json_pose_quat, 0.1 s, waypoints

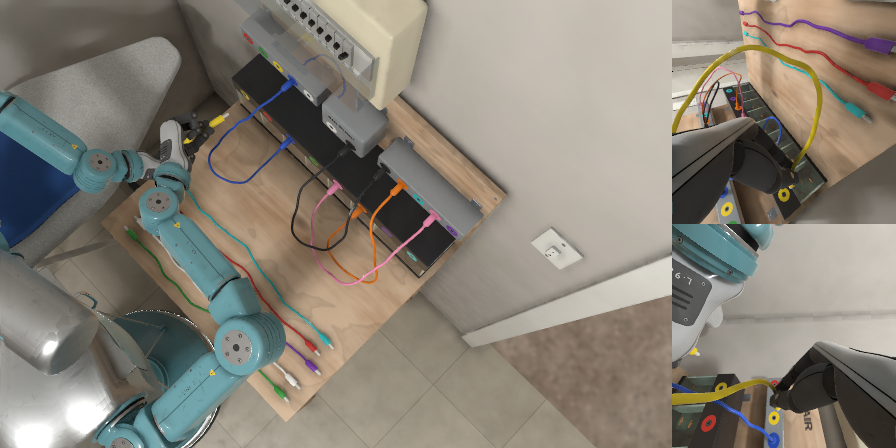R 584 106 286, 78 1 -62, 28 89 36, 0, tips 14 39 126, 16 54 126, 6 44 69. L 538 168 137, 73 38 -57, -29 92 25, 0, tips 15 -37 125, 17 -53 126, 7 -44 68. Base. Camera 419 -418 1486, 17 17 -97, 71 -71 0
{"right": {"position": [0.584, 0.106, 0.286], "rotation": [0.422, 0.211, 0.876, 0.105], "gripper": 0.000, "thumb": [0.014, 0.039, 0.126], "index": [0.016, 0.054, 0.126], "middle": [0.006, 0.044, 0.069]}, "left": {"position": [0.538, 0.168, 0.137], "rotation": [0.430, -0.078, 0.881, 0.178], "gripper": 0.000, "thumb": [0.015, -0.037, 0.125], "index": [0.017, -0.053, 0.126], "middle": [0.007, -0.044, 0.068]}, "base": [0.000, 0.000, 0.000]}

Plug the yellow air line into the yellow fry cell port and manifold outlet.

{"right": {"position": [0.655, 0.109, 0.274], "rotation": [0.423, 0.149, 0.880, 0.159], "gripper": 0.001, "thumb": [0.016, 0.050, 0.122], "index": [0.018, 0.044, 0.124]}, "left": {"position": [0.600, 0.168, 0.132], "rotation": [0.429, 0.000, 0.889, 0.157], "thumb": [0.016, -0.045, 0.123], "index": [0.017, -0.044, 0.122]}, "base": [0.001, 0.000, 0.000]}
